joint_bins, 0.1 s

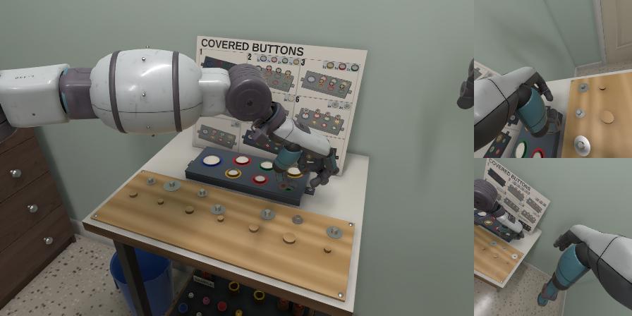R joints 32 119 22 111 -76 62 -146, 663 -413 326, 0 0 -100, 100 0 0, 119, tips 21 -14 152, 30 130 154, 6 130 155. L joints 130 13 -94 78 91 -48 4, 842 -211 49, 2 -4 -100, -49 87 -4, 12, tips 24 -34 134, 26 -79 135, 9 -54 87. Torso joints 276. Camera 283 -259 486, 78 28 -55, 34 -94 -1

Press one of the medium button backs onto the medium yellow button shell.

128 128 128 128 128 128 128 255 128 128 128 128 128 128 128 128 128 129 125 127 133 120 129 142 22 128 128 128 128 128 128 128 128 129 128
